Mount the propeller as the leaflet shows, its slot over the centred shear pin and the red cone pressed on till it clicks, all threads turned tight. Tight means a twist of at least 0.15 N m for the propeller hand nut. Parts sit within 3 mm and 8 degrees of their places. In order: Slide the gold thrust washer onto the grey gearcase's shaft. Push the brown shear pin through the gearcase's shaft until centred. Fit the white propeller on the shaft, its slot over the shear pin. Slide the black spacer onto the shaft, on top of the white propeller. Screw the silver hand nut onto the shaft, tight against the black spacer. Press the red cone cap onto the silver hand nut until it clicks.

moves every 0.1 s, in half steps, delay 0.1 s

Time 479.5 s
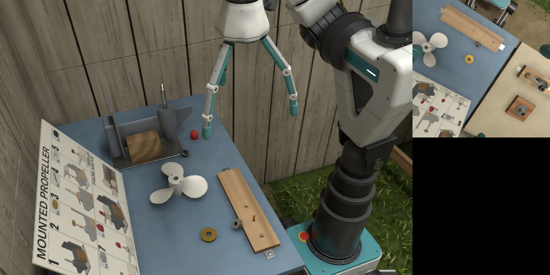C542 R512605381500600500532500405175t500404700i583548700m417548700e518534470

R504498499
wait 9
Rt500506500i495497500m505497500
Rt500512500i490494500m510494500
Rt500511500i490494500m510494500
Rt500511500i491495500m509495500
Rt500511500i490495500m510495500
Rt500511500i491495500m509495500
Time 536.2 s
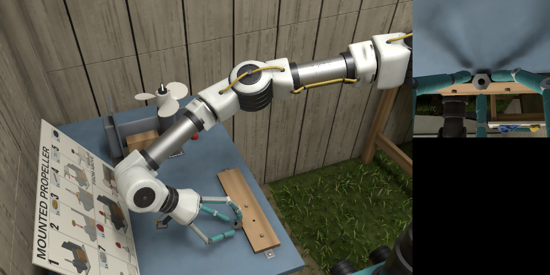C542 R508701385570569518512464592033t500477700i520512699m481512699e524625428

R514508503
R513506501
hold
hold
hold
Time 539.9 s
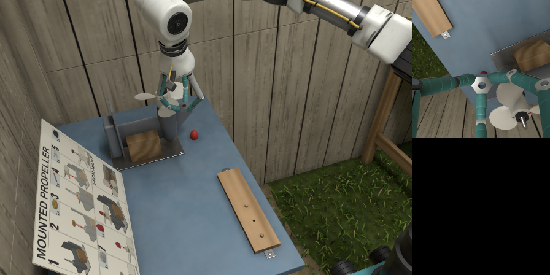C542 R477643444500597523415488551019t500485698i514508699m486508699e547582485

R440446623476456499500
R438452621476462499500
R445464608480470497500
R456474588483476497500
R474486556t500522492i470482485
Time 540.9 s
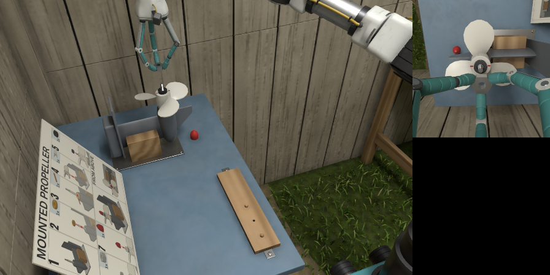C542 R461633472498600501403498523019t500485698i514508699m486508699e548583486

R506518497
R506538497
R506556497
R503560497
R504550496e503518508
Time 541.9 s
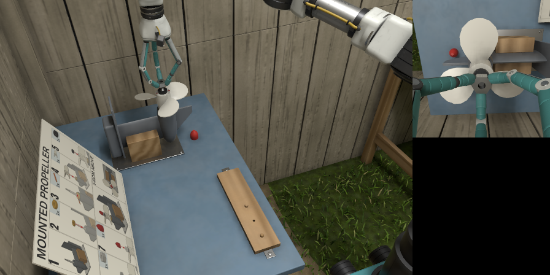C542 R461647472498600502403497523019t500485698i514508699m486508699e550588490

R504514499
hold
hold
R503500497500532500500
R503500497500568500500
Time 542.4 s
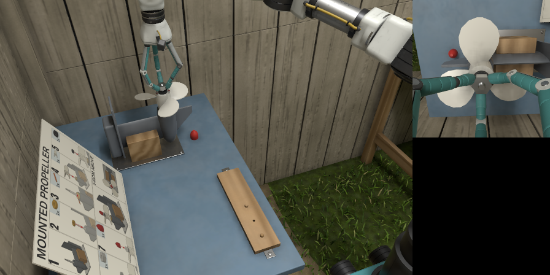C542 R461649472498600502403497526019t500485698i514508699m486508699e550589490

R501500496500604500500
R501500496500624500500
R501500496500636500500
R501502496500640500500e487494485
R501502499500642500500
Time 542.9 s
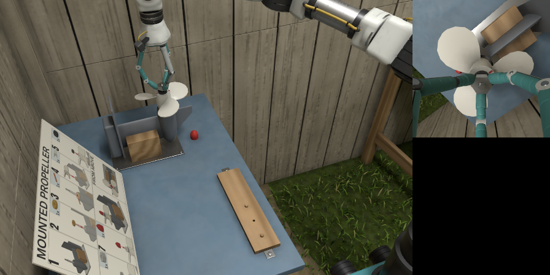C542 R461650472500600503453498588018t500485698i514508699m486508699e548589489

R501500499500644500500t500521493m531483485
R501500499500644500500
R501502499500644500500
R501500499500642500500
R501500499500642500500
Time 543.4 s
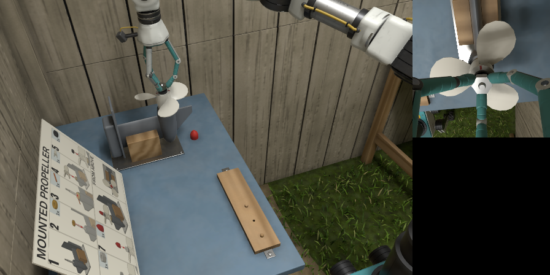C542 R461650472502600501548498588018t500485698i514508699m487509699e547588487

R503500500500642500500
R503502500500644500500e497502497
R503502500500644500500m530481485
R503500500500644500500
R503502500500642500500
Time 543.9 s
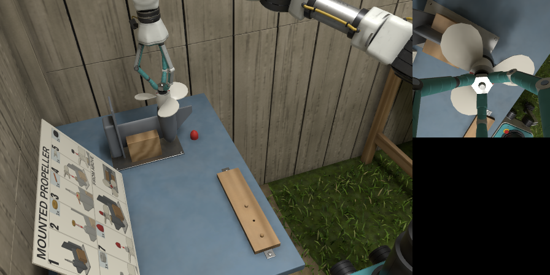C542 R461650472502600499600498508018t500485698i515508699m487508699e547588487

R504502499500642500500
R504502499500642500500e503498503
R504500499500644500500i468484486m529481486
R504500499500644500500
R504502499499644499500
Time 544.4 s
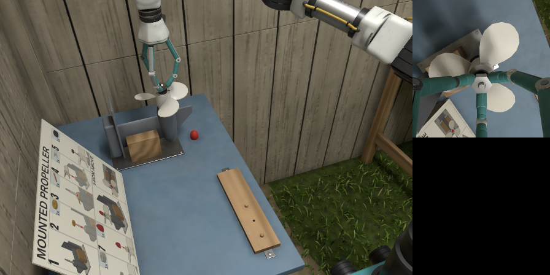C542 R461650472500600498561498421018t500484698i515507699m487508699e549588489

R504502499499644499500
R504502499499642499500
R506502497500642500500
R506502497500642500500
R506502497500644500500e501498501
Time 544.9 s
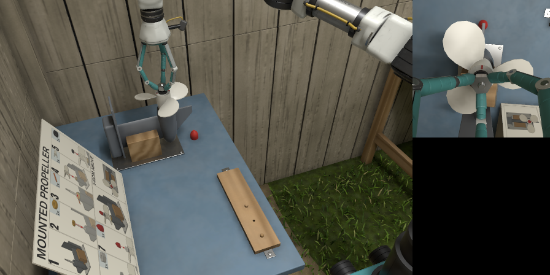C542 R461650472498600498477498403018t500484698i514508699m486508699e550588490

R506502497500640500500
R504502496500624500500
R504502496500600500500t500516495i476488490m523486490
R503502497500564500500t500505498i492496497m508495497
R503502497500534500500t500499500i501500500m500501500
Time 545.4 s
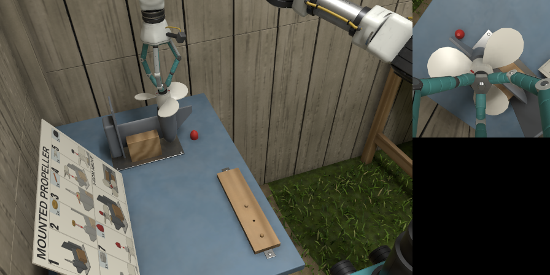C542 R461650472497600500410498457019t500484698i514508699m485508699e551587490

Rt500499500i502500500m500501500
R504500499t500499500i502501500m499501500
Rt500498500i502501500
Rt500497500i503502500m498501500
hold
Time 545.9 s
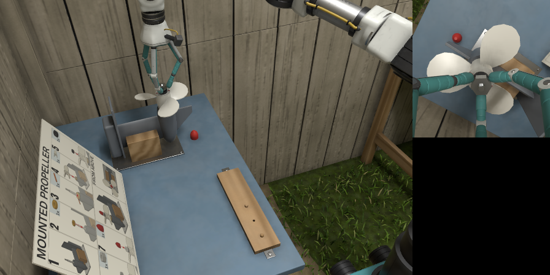C542 R461650472497600500407498463027t500480699i518510699m483510699e551587491

Rt500499500m498501500
Rt500499500m498501500
R504496499500494500500t500498500i501501500m498501500
R503496500500468500500t500498501i501501501
R501496499500434500500
R501498499500400500500
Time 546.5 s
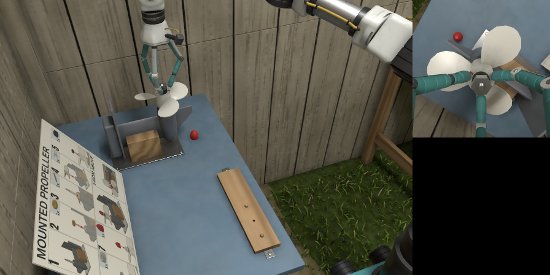C542 R461650472498600500414498450033t500477699i520512700m480511699e551587491

R503498497500378500500e493500493
R504498499501368499500
R504496499501362499500
R503496497501360499500
R503496497500360500500
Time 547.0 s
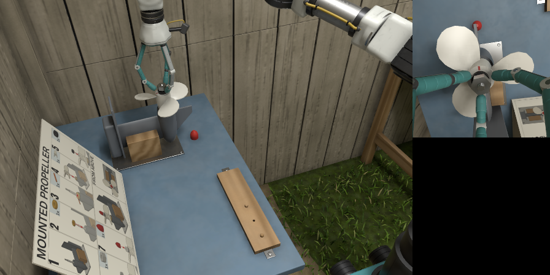C542 R461650472499600498486498401033t500477700i520512700m480511699e550588490

R503498497500360500500
R503496497501360501500
R503496497501358501500
R504496499501358501500e491500492
R504496499501360501500
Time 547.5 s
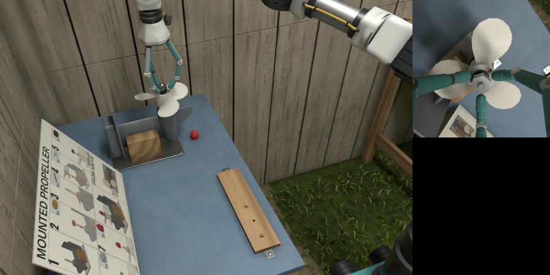C542 R461650472501600499575499434033t500477700i520512700m480511699e549589489

R504496499501360501500
R504496499501360501500
R503498500501360501500
R503498497500360500500
R503496497500360500500
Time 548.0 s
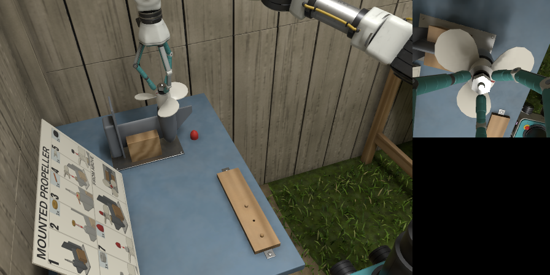C542 R461650472501600500599499516033t500477700i520512700m480511699e549589489

R503496497501360501500e496500496
R504496499500360503500
R504496499499360501500
R504496499500358500500
R503496500500358500500
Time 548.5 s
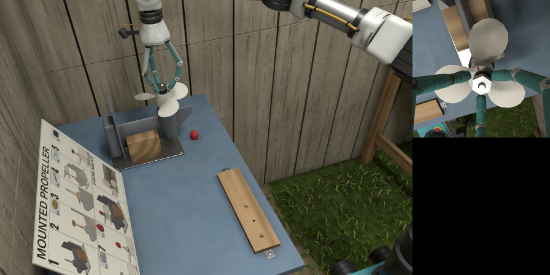C542 R461650472500600500542500591033t500477700i520512700m480511699e549589489

R503496497500358500500
R504496499500360500500
R504496499500364500500t500503500i497498500m502499500e494502494
R503496497500380500500t500505500i495497500m504498500
R503496497500402500500t500505500i495497500m504498500
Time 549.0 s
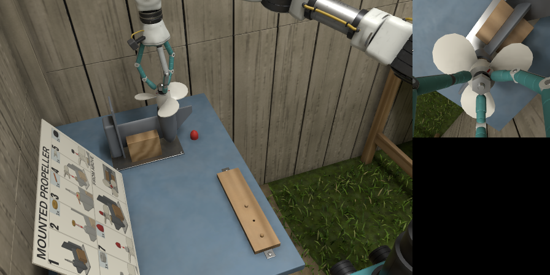C542 R461650472500600500441500581028t500480700i517510700m482510699e549590489

R503496497500436500500t500505500i495497500m504498500
Rt500505500i495497500m504498500
Rt500504499i494497498m505497499
Rt500513495i483490493m517491494
Rt500522491i473484487m528485488
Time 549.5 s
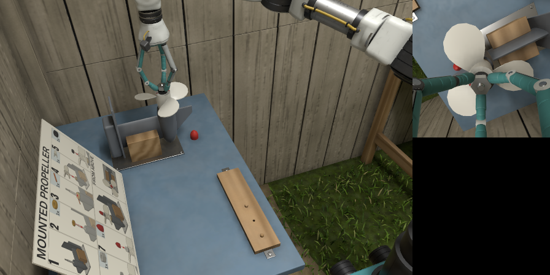C542 R461650472500600500421500562020t500484699i513508700m485509700e548590489

Rt500525490i470482485m531483485
R504496499500518500500t500524490
R503496500500550500500t500523491i470482485
R503496500500584500500
R503496500501612501500
R504496499501630501500e500496497
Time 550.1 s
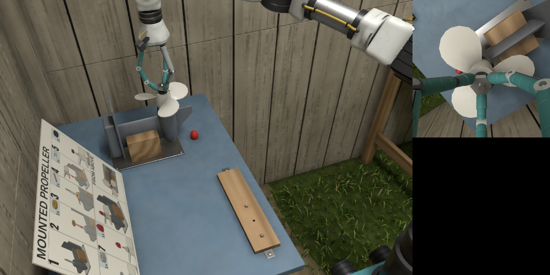C542 R461650472500600500442500582019t500485699i513508699m486509699e548590489

R504496499500638500500
R504496499499640501500
R504496499499642501500
R504496499500642500500
R504496499500642500500
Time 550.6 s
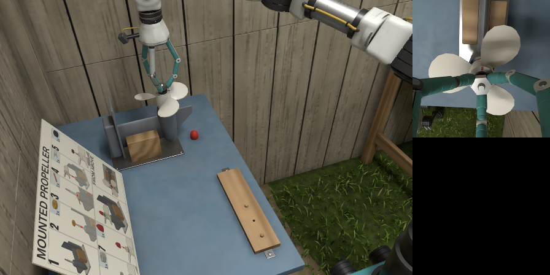C542 R461650472500600500524500597019t500485699i514508699m486509699e549589489

R504496499500640500500m529481486e497496494
R506496497500640500500
R506496497500642500500
R504496496500642500500
R504496496500642500500
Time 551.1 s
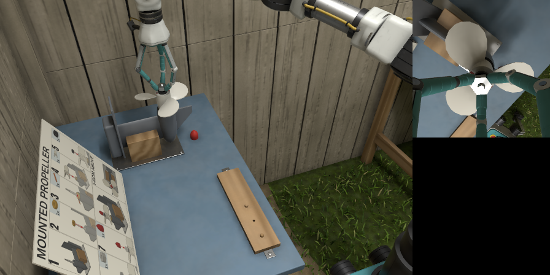C542 R461650472500600500597500523019t500485699i514508699m486509699e549588489

R504496496500642500500
R504496496500640500500e497498494
R504496496500640500500
R504496496500640500500
R504496496500642500500i468483484
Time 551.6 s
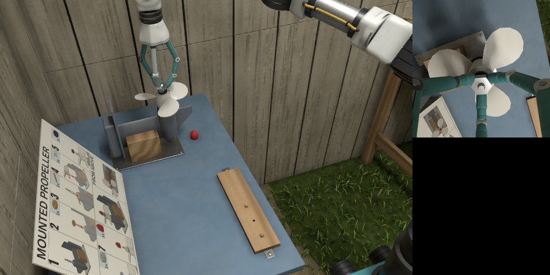C542 R461650472500600500573500432019t500484699i514507699m486509699e549588489

R503496497500642500500
R501496496501642501500
R501496496501642501500e497496494
R501496496500642503500
R503496497499642501500
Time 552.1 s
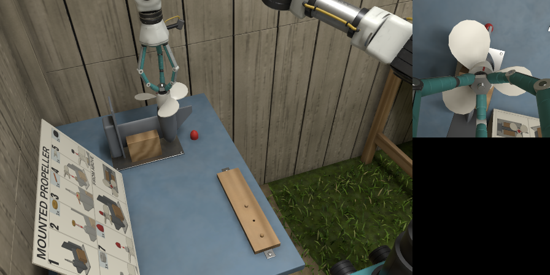C542 R461650472500600500493500400019t500484699i513507699m486508699e549588489

R501496499499642501500
R501496499500630500500
R501496499500612500500
R501496499500580500500t500512496i484491494m515491494
R501496499500548500500t500501500i500500501m501500500
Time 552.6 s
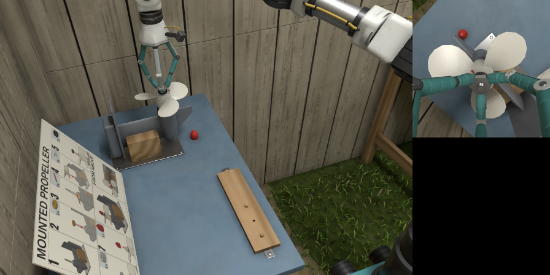C542 R461650472500600500412500452019t500484699i513507699m485508699e549587489

Rt500499500i501501500m499500500
Rt500499500m499501500
Rt500499499i501501499m498501499
Rt500498500i501501500m498501500
Rt500496500i505503500m496502500
Rt500496501i504503500
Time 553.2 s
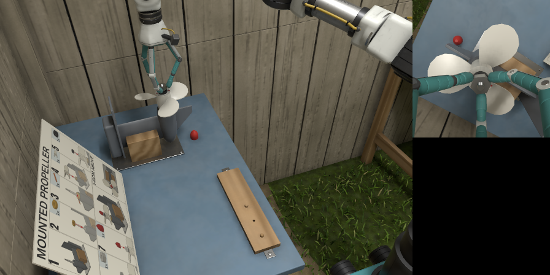C542 R461650472500600500406500466026t500480699i516509700m482510699e549587488

Rt500498500
hold
R504498499501482501500
R504498499501450501500e496498496
R504496499500416500500
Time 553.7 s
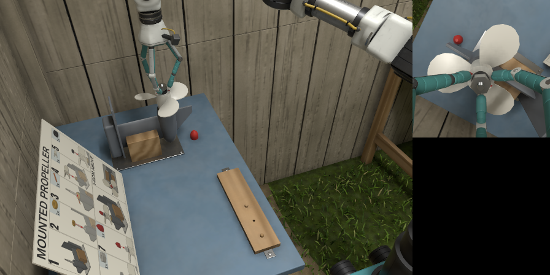C542 R461650472500600500408500461033t500477699i520512700m480512699e549587489

R504496499500388500500
R504496499500372500500
R504498499500364500500
R504498499500360500500
R503498497500360500500
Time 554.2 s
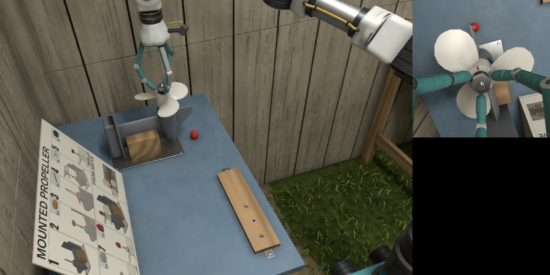C542 R461650472500600500473500404033t500477699i520512700m480512699e549588489

R504496499500360500500e496502496
R504496499500360500500
R504496499500360500500
R503496497500358500500
R503498497501358501500
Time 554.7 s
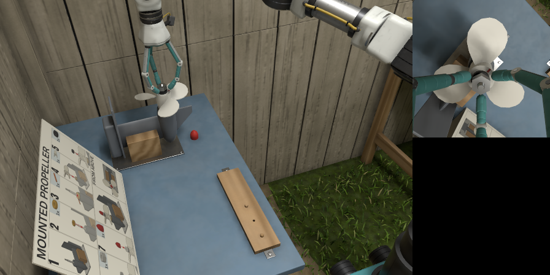C542 R461650472500600500565500424033t500477699i520512700m480512699e549588489

R503498497501360501500
R504496499500360500500
R504496499500360500500e494500494
R504496499500360500500
R504496499500360500500
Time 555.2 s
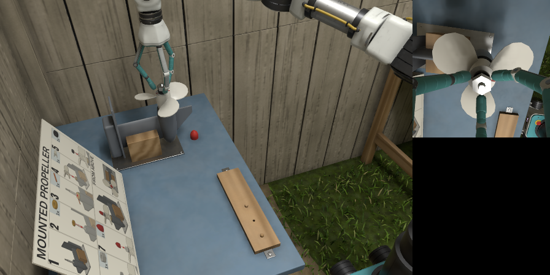C542 R461650472500600500600500503033t500477699i520512700m480512699e549589489

R504496499500360500500
R504498499500360500500
R504498499500358500500
R504496499500358500500
R503496497500358500500e497500494
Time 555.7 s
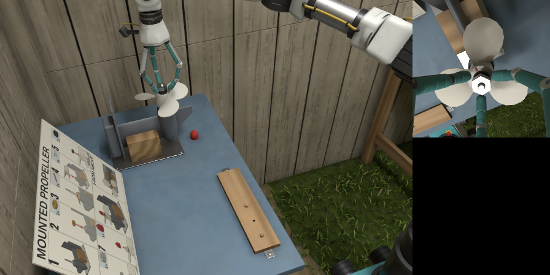C542 R461650472500600500544500590033t500477699i520512700m480512699e549589489

R503496497500360500500
R503496497500360500500
R504496499500360500500
R504496499500370500500t500504500i495497500m504498500
R504498499500390500500
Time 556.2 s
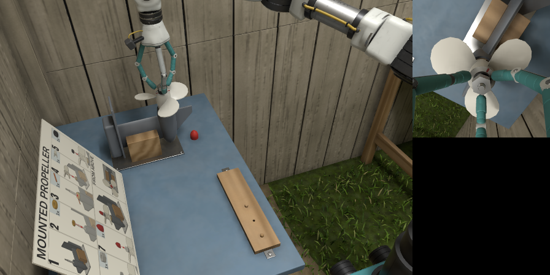C542 R461650472500600500458500591033t500477699i520511700m480512699e549589489

R503498497500420500500t500504500i495497500
R503498497500454500500t500504501i495497500m504498501
Rt500504500i499500499m504498500
R504496499t500501499i498499499m502499499
Rt500509497i486492495m513493495
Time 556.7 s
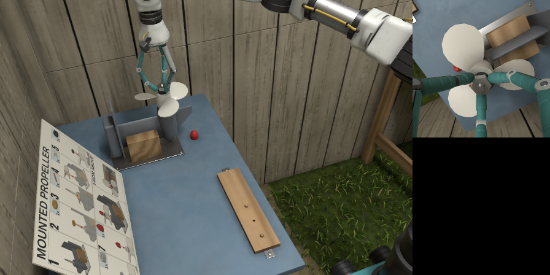C542 R461650472500600500423500564023t500483700i515509700m484510700e548590489

Rt500517494i477486491m522487491
Rm522487491
Rt500516494i478487491
Rt500516494i477487490
R504494499t500517494m522487490
Ri476486490m523486490
Ri475486489
Rt500518493m524486489
Ri474485488
Rt500519493m525485489
R504494499500504500500i473485488m526484488
R504494499500532500500t500520493i472484487
R503494497500566500500m527484487
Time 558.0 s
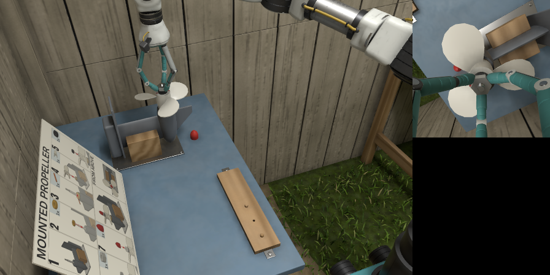C542 R461650472500600500424500565019t500484698i514508699m486509699e549590489

R503494497500600500500t500521492i471484486e500496494
R506494497500622500500i470484486m528483487
R506494497500632500500t500522492m528483486
R506494497500638500500i469483486m529482486
R506494497500640500500i469483485
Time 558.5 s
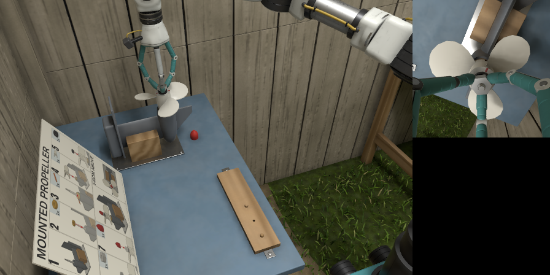C542 R461651472500600500487500599019t500485698i514508699m486509699e549589489

R506494497501640501500
R506494497501640501500e494498494
R506494497500640500500
R506494497499640501500
R504494496499640501500
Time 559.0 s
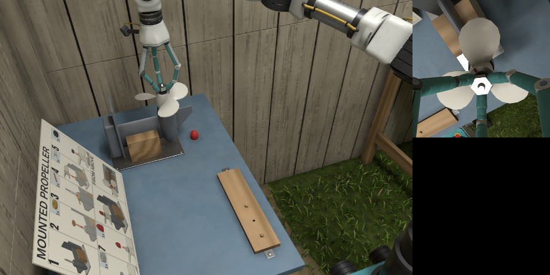C542 R461651472500600500581500558019t500484698i514507699m486509699e549589489

R504494496500640500500
R504494496500640500500e496498493
R504494496500640500500
R504494496500640500500
R504494496500642500500
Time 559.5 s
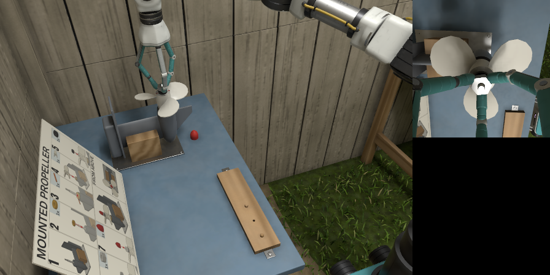C542 R461651472500600500594500465019t500484698i514507699m486509699e549589489

R504494496500642500500e496496493
R504494496500640500500
R504494496500640500500
R504494496499640501500
R504494496500640503500
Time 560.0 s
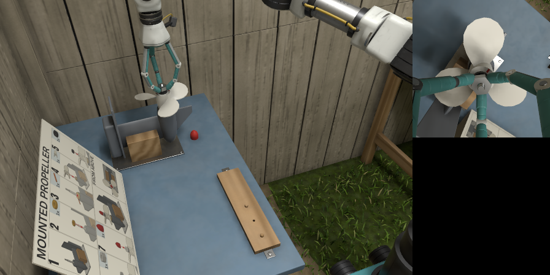C542 R461651472500600500522500402019t500484698i514507699m486508699e549588489

R504494496501640501500i468485486m528482486
R503494494500640500500e494496492
R501494496500640500500
R503494497499638501500
R503494497500622500500
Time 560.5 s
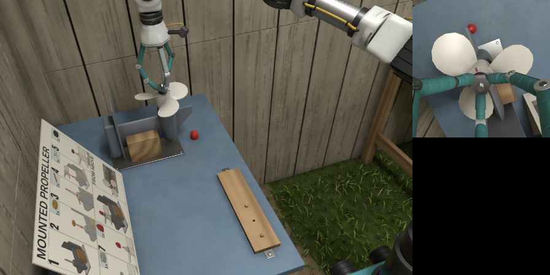C542 R461651472500600500432500427019t500484699i513508699m485508699e549587489

R503494497500598500500t500517494i477488490m523487490
R503494497500564500500t500506498i492495497m508496497
Rt500499500i501500500m499500500
Rt500499500i501501500m499500500
Rt500499500i501501500m499501500
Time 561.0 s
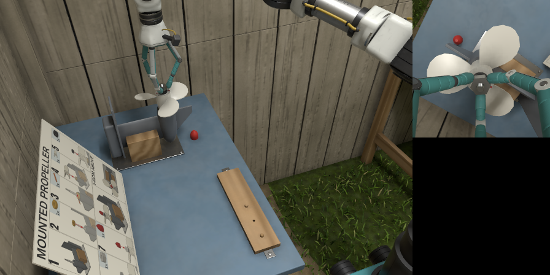C542 R461650472500600500407500464023t500481699i514508699m483509699e549587489

Rt500499500i502501500m499501500
Rt500497500i503502500m497502500
Rt500497500m498501500
Ri503502500
Ri503501500m500501500
R504498499500494500500i502501500
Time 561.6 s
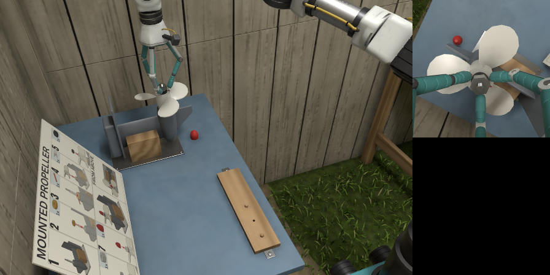C542 R461650471500600500406500465031t500478699i518511699m480510699e549587489

R504498499500468500500t500499500
R504496499500434500500
R503496500500400500500
R503496500500378500500e494502494
R504498499500366500500
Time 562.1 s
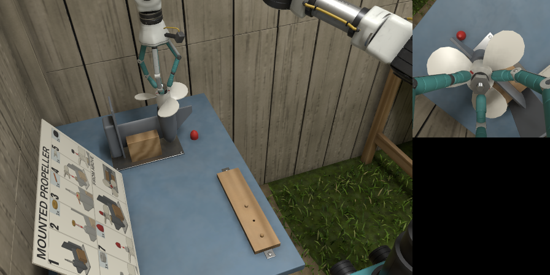C542 R461650472500600500421500439033t500477699i520512699m480511699e549587489

R504496499501362501500
R504496496501360501500
R503498497500360500500
R504498499500360500500
R503496500500360500500
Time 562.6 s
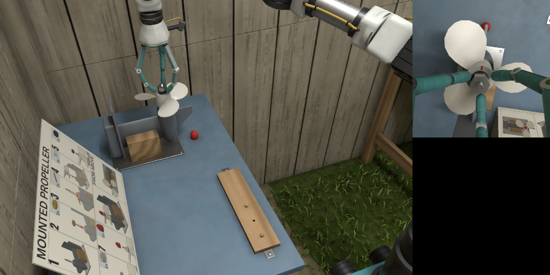C542 R461650472500600500513500401033t500477699i520512699m480511699e549588489

R504496499500360500500e496504496
R504496499500360500500
R503496497500358500500
R503496497500358500500
R504498499500360500500
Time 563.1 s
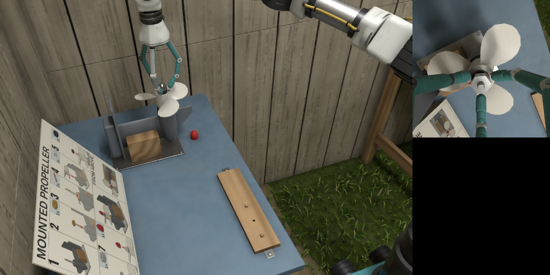C542 R461650472500600500590500456033t500477699i520512699m480511699e549589489

R504496499501360501500e499502499
R504496499501360501500
R504496499500360500500
R504498499500360500500
R501498499500360500500
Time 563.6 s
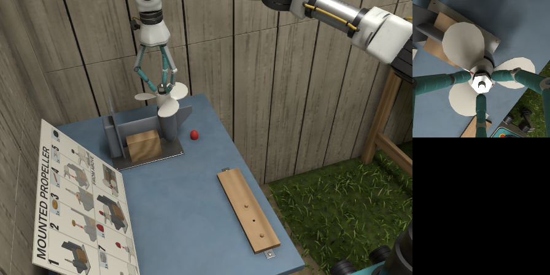C542 R461650472500600500586500551033t500477699i520512699m480511699e549589489

R503496497500358500500
R504496499500358500500e494500494
R504496499500360500500
R504496499500360500500
R504496499500360500500
